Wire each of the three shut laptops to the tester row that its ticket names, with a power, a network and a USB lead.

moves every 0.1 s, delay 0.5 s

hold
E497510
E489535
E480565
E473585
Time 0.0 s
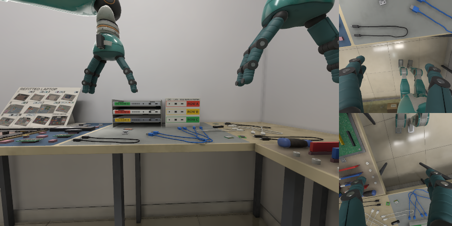C504 R554490302500600501401500513126t500425646i512574647m488574647e620445268 L458490338500600500599500486126t500575645i512426647m488426647e397444296 E508504

E473585
E480563
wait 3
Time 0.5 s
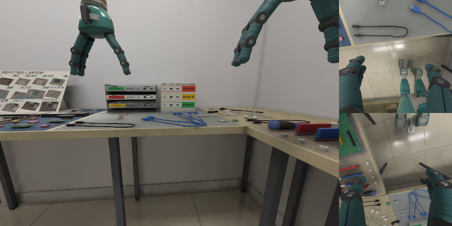C513 R550487303500600501400500508126t500425646i512574647m488574647e618442272 L453487335500600500600500491126t500575645i512426647m488426647e394441290 E505513

hold
hold
hold
hold
R500496500e500503503 L500496500e500502502
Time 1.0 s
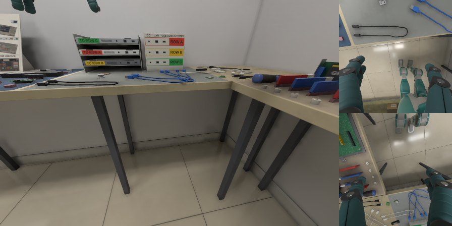C528 R544481306500600501400500500126t500425646i512574647m488574647e614436281 L444481329500600500600500499126t500575645i512426647m488426647e389435280 E500528

R500489500501500500500e499505506 L500488499e499503504
R500480500e498502508 L500480499501500500500e500499505
R500474499e496496507 L500474500e501493504
R500469499501500500500e495490505 L500469500501500500500e503488503
R500472499e495488502 L500472499e503486502
R500476500e496486500 L500475499e504485501
R500479500e496487499 L500479500e504486501
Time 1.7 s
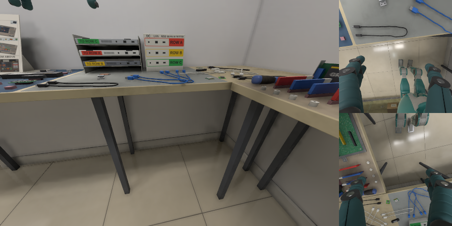C529 R544480306500600502400500500126t500425646i512574647m488574647e613439282 L444479329500600500600500499126t500575645i512426647m488426647e389438280 E500529

R500484500e496491499 L501485501e504491501
R500491501499500500500e496496499 L500492501499500500500e504496501
R500499502498500500500e496501500 L500500501498500500500e504502501
Re498504501 L500504501e502504501
hold
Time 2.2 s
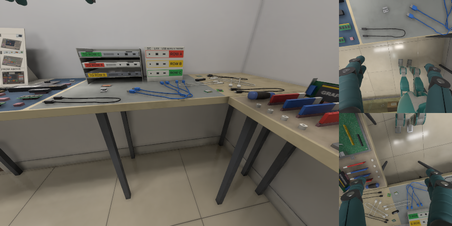C529 R544479304500600502400500500126t500425646i512574647m488574647e611449282 L444478327500600502600500499126t500575645i512426647m488426647e390446279 E500529

hold
hold
R502514505506492500500t500504500i500496500m500496500e508498493 L502499497500513500500t500496500i500504500m500504500e499491497
R505527511510485500500t500512500i500488500m500488500e516498487 L504501495500526500500t500488500i500512500m500512500e499483493
R505521508508488500500e512499489 L506502494499531500500t500488500i500512500m500512500e499481494
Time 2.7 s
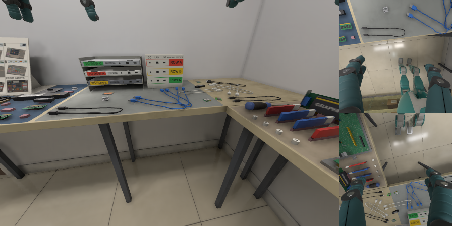C529 R544486303499600500400499500126t500425646i512574647m488574647e610456281 L444486326500600499600500499126t500575645i512426647m488426647e392453279 E500529

R502507503t500510499i500489499m500489499 L506502494499532500500t500490500i500511500m500511500e500488496
Rt500507499i500490499m500490499 L505503494499532500500t500493500i500511500m500511500
Rt500506500i500489500m500489500 L505502494499532500500t500494500i500511500m500511500
Rt500506500i500488500m500488500 L506502493499531500500t500494500i500511500m500511500
Rt500506500i500487500m500487500 L506502493500531501500t500494500i500511500m500511500
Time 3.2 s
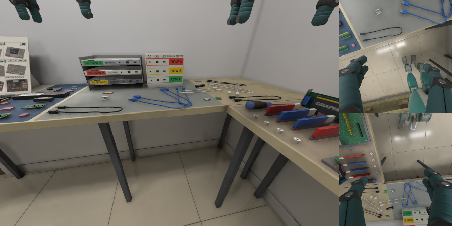C529 R545492306499600509401500487116t500433646i512566647m488566647e613456278 L445485325500600500597500475117t500568646i512434647m488434647e392450278 E500529

Rt500507500i500488500m500488500 L506502494500531501500t500493500i500511500m500511500
Rt500508500i500488500m500488500 L505502494499532501500t500492500i500511500m500511500e501497500
Rt500509500i500488500m500488500 L505502494499532501500t500491500i500512500m500512500e501491498
Rt500509500i500488500m500488500 L505501493500531500500t500491500i500512500m500512500
Rt500509500i500488500m500488500 L506502493500531500500t500491500i500512500m500512500
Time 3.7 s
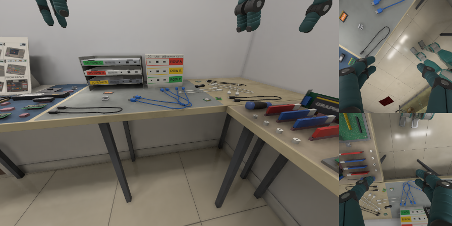C529 R545493306499599510401500485089t500444646i512550647m488550647e614456277 L448487321498600498567500426089t500556646i512450647m488450647e392448278 E500529

Rt500509500i500488500m500488500 L506503494500531501500t500492500i500512500m500512500
Rt500512500i500495500m500495500 L506502494500532501500t500489500i500506500m500506500
Rt500512500i500495500m500495500 L505502493500532501500t500488500i500506500m500506500
Rt500512500 L505502493500531501500t500488500i500504500m500504500
Rt500502500i500499500m500499500 L506502493500531501500t500497499i500502499m500502499
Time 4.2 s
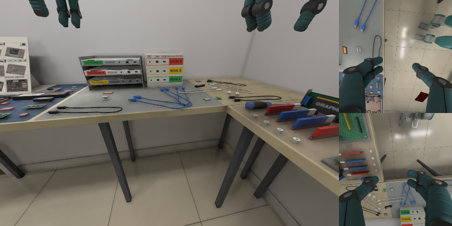C529 R545492306499599510401500485060t500455646i512532647m488532647e614455278 L451488318496600500514500401061t500545646i512466647m488466647e393446278 E500529

Rt500511497i500490497m500490497 L506502494500531500500t500488496i500511497m500511497
Rt500504500i500499500m500499500 L506503494500532500500t500495500i500501500m500501500e500501500
Rt500512497i500492498m500492498 L505503494501532501500t500487497i500508498m500508498e499500499
Rt500524490i500484494m500484494 L505502493501532501500t500476490i500517493m500517493
Rt500499501i500503501m500503501 L505502493501531500500t500501501i500497501m500497501
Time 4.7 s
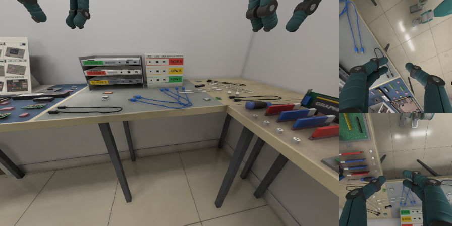C529 R545492306499599510401500485034t500471646i512523647m488523647e614455278 L454489314494600503457500410035t500529646i512477647m488477647e393449279 E500529

L506502494501531500500
Ri500512504m500512504 L505503494500531500500
L505503493500532500500
L505502493501532500500
L505502494501529500500t500501500
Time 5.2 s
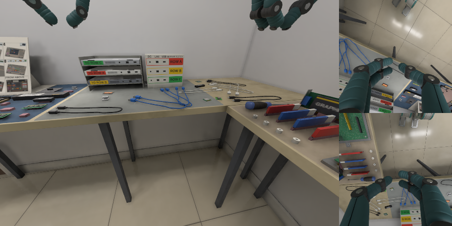C529 R545492306499599510401500485004t500490640i512511643m488511643e614455277 L457491311496600507414500449002t500510640i512490643m488490643e392450279 E500529

L503501496500518500500i500499500m500499500
hold
L500500500500501500500
hold
hold
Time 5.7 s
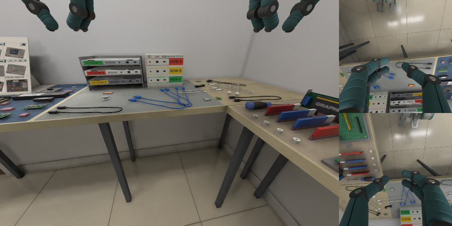C529 R545492306499599510401500485027t500477645i512521647m488521647e614455277 L460492308500600509400500505026t500522645i512479647m488479647e391453278 E500529

B506500502
B517501506
B529502510
B540503514
B550504517
B557504520
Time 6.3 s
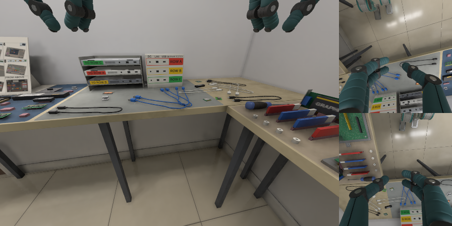C529 R545492306499599511401500485028t500477645i512521647m488521647e614455277 L460492307501600509401500516028t500523645i512478647m488478647e391454278 E500529

B562504522
B565505523
B566505523
B564505522
B561505521
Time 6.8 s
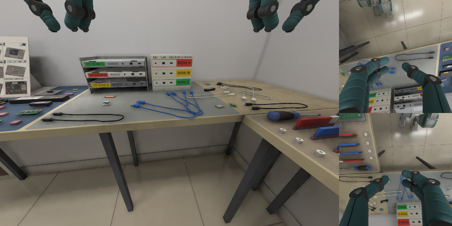C529 R545492306499599511401500485028t500477645i512521647m488521647e615455274 L460492307501600509401500516028t500523645i512478647m488478647e392454276 E500529

B554504519
B546503517
B537502513
B525502509
B513501505
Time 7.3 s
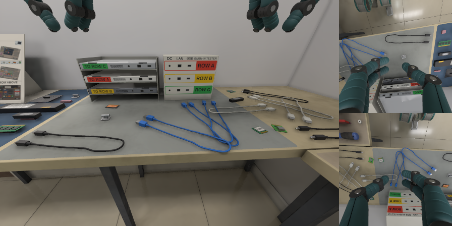C529 R545492306499599510401500485028t500477645i512521647m488521647e615455273 L460492307501600509401500516028t500523645i512478647m488478647e392454276 E500529

hold
hold
hold
hold
hold
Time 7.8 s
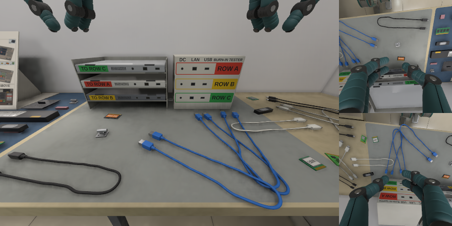C529 R545493307499599510401500485028t500477645i512521647m488521647e614455276 L460492307501600509401500516028t500523645i512478647m488478647e391454277 E500529

hold
hold
R506519510500502501500
R512539522500504501500t500508497i500494498m500494498
R515548526499504501500t500503500i500498500m500498500
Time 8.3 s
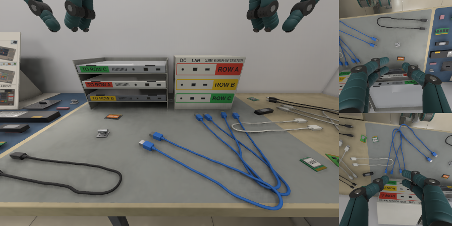C529 R545492306499599510401500485028t500477645i512521647m488521647e614455277 L460492307501600509401500515028t500523645i512478647m488478647e391454278 E500529

R515547526500504502500t500512496i500491497m500491497
R514546526500504502500t500498501i500501501m500501501
R514546526500505502500
R513547525500504502500
R512545523500503501500e499518500
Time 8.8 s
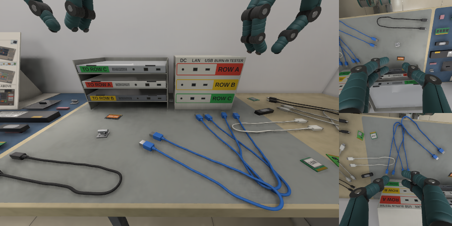C529 R548503312498599510401499489022t500480644i512519646m488519646e616460277 L460492307501600509401500516028t500523645i512478647m488478647e391454278 E500529

R510538517
R506526511501501500500
R503515505
hold
hold
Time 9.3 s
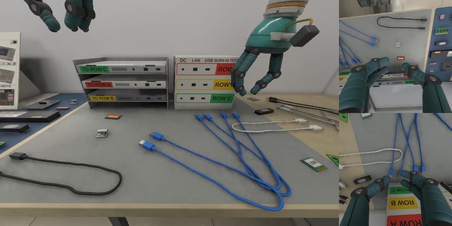C529 R556531327495600509400496497022t500480645i512519647m488519647e618474275 L460492307501600509401500516028t500523645i512478647m488478647e391454278 E500529

hold
hold
R500507501500501500500
R500515501500502500500
R500517500
R500514500
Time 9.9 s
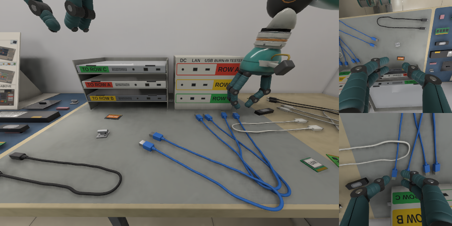C529 R558538330496599510400496498023t500480645i512519647m488519647e617478275 L460492307501600509401500515028t500523645i512478647m488478647e391454278 E500529

R500513500
R500512500
R500510501
R500509501
R500507500
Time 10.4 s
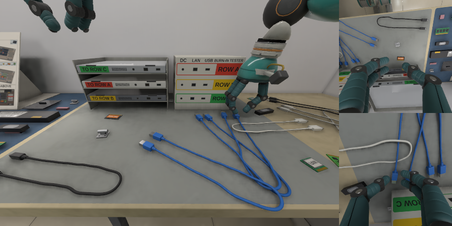C529 R558543331496599510400496500023t500480645i512519647m488519647e617480275 L460492307501600509401500516028t500523645i512478647m488478647e391454278 E500529

R500505499
Rt500500501
hold
hold
Rt500499501
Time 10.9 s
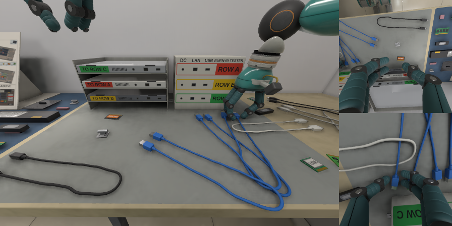C529 R558549331496599510400496500022t500480645i512519647m488519647e616483275 L460492307501600509401500516028t500523645i512478647m488478647e391454278 E500529

Rt500503501i500496500m500496500
Rt500504500i500495500m500495500
Rm500495500
Rt500505500i500495500m500495500
Ri500495500m500495500
Rt500505500i500495500m500495500
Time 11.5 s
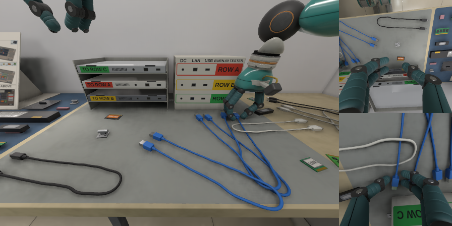C529 R558549331496599510400496500022t500480645i512519647m488519647e616483276 L460492307501600509401500515028t500523645i512478647m488478647e391454278 E500529

Rt500505500i500495500m500495500
Rt500501500i500495500m500500499
Ri500494500
Rt500505498i500497498m500495498
Rt500511496i500494497m500491497
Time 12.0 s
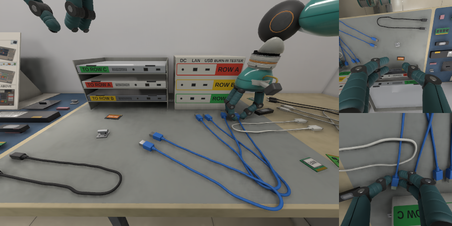C529 R558549331496599510400496500013t500484646i512514647m488513647e616483276 L460492307501600509401500516028t500523645i512478647m488478647e391454278 E500529

Rt500515494i500491495m500488496
Rt500515494m500488496
Ri500491496
hold
hold
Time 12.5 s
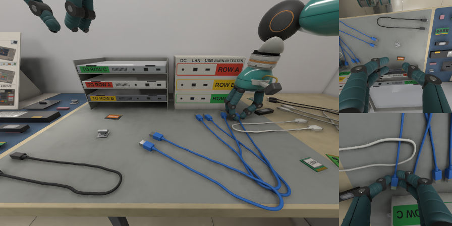C529 R558549331496599510400496500011t500483646i512510647m488512646e616483276 L460492307501600509401500516028t500523645i512478647m488478647e391454278 E500529

R499499499500501501500
R500495498500502501500
R502492496500508501500
R504493493500516500500
R505497489499523500500
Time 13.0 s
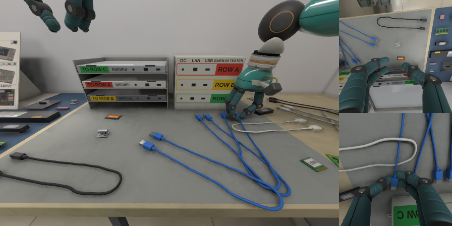C529 R558549331496599510400496500008t500485645i512509646m488510647e616483275 L460492307501600509401500516028t500523645i512478647m488478647e391454278 E500529

R507499487499527500500
R508500487500529500500
R509500488500529500500e507496493
R511501488500529500500
R512500490500529500500
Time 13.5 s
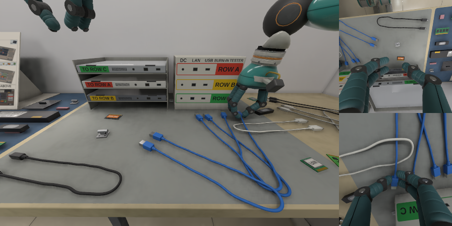C529 R559546329497599511401495512008t500485645i512509646m488511647e618482274 L460492307501600509401500516028t500523645i512478647m488478647e391454278 E500529

R512501491500529500500
R512500492500528499500
R510502493499523499500
R507503495500517500500
R504504497500509500500
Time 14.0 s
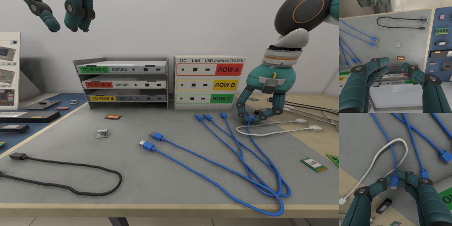C529 R564546323502599511420495560008t500485645i512509646m488511647e621481270 L460492307501600509401500515028t500523645i512478647m488478647e391454278 E500529

R501504499500503500500
R500503500
hold
hold
hold
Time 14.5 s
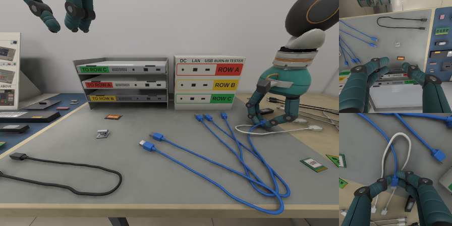C529 R569547319507599509454495589008t500485645i512509646m488511647e624482267 L460492307501600509401500515028t500523645i512478647m488478647e391454278 E500529

Rt500512495i500493497m500490496
Rt500505498i500500499m500498498
Rt500497500i500508500m500506499
Rt500494500i500510500m500509499
Rt500493501i500510501m500509500
Ri500506501
